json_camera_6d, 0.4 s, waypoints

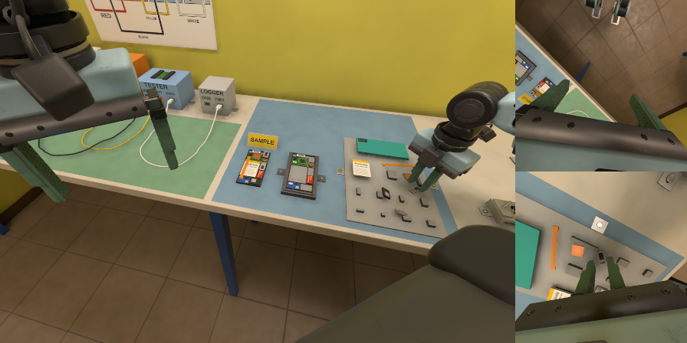R 394 26 568, -1 70 71, 43 64 -63, 22. L -162 1 269, 0 71 71, -91 30 -30, 110. Base. Camera 454, 0 -71 -71
{"right": {"position": [0.394, 0.026, 0.568], "rotation": [0.903, -0.301, 0.307, 0.430, 0.643, -0.634], "gripper": 0.022}, "left": {"position": [-0.162, 0.001, 0.269], "rotation": [0.420, 0.642, -0.642, -0.907, 0.298, -0.296], "gripper": 0.110}, "base": [0.000, 0.000, 0.000]}

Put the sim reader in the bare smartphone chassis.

{"right": {"position": [0.396, 0.038, 0.579], "rotation": [0.913, -0.292, 0.286, 0.409, 0.647, -0.644], "gripper": 0.022}, "left": {"position": [-0.162, 0.001, 0.269], "rotation": [0.420, 0.642, -0.642, -0.908, 0.298, -0.296], "gripper": 0.110}, "base": [0.000, 0.000, 0.000]}
